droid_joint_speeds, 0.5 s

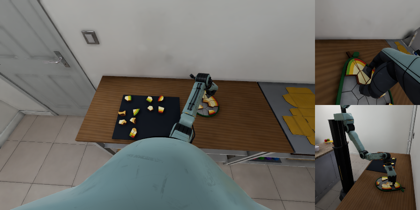R joints 22 32 76 -22 -78 35, 705 -314 900, 0 0 -100, 53 -85 0, 28, tips 19 24 148, 20 89 150, 8 52 84, -13 49 75. Torso joints 665. Base. Camera 101 4 1632, 55 4 -83, 7 -100 0

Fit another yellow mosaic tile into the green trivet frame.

[-0.10, -0.35, 0.64, 0.41, -0.12, -0.71, 0.75, 0.000, 0.000, 0.000, 0.000, 0.000, 0.000, 0.000, 0.000, 0.005, 0.000, -0.001, 0.004, 0.000, 0.000, 0.000, 0.000]
